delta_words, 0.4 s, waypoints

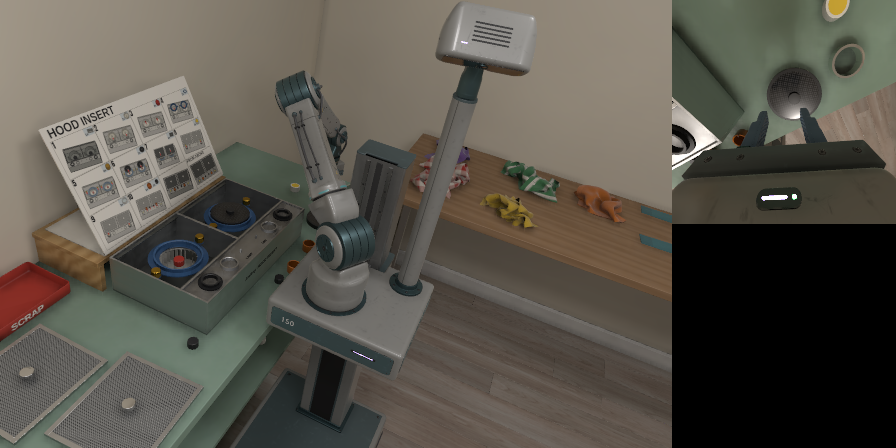R 97 876 1469, -1 100 -1, 77 1 64, 46. Base. Camera 1834, 9 56 83, 99 -16 0

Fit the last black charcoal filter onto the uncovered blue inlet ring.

R right 20 down 46 away 10 cw 1
